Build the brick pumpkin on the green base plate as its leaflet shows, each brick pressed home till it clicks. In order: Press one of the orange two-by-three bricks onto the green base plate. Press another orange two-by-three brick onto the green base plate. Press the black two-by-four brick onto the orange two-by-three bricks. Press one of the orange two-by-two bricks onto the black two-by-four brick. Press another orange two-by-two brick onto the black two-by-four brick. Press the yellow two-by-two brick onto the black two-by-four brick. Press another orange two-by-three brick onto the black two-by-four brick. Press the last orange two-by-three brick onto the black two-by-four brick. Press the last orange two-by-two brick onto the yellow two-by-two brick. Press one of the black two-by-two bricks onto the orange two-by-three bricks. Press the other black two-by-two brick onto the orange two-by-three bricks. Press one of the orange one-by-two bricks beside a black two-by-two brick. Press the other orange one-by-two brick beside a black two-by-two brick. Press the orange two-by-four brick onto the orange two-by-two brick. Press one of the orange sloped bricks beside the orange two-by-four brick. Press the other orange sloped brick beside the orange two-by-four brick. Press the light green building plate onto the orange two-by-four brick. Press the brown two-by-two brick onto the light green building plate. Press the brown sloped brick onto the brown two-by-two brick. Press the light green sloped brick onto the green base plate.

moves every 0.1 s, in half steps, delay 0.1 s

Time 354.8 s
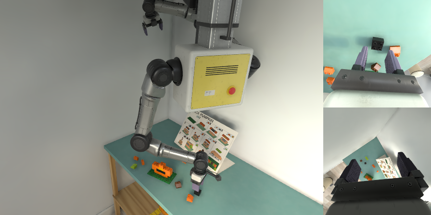C527 R486540605512585552591470528094e559519571 L552726456500600500445500417046e475661474

L500530500
L498544500
L498546500
L500536500
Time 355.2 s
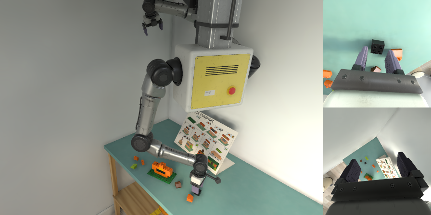C527 R486540605512585551591470528094e559519571 L552732456500600500445500417046e476662473

L502522500
hold
hold
hold
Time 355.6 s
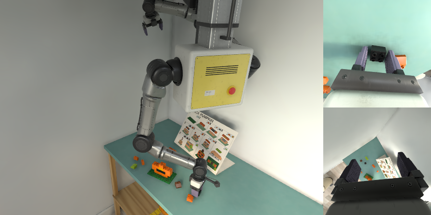C527 R486540605512585551591470528094e559519571 L552738456500600500445500417046e478662473

L500500500500498500460
L500500500500498500460
L500500500500500500460
L498500500500500500460
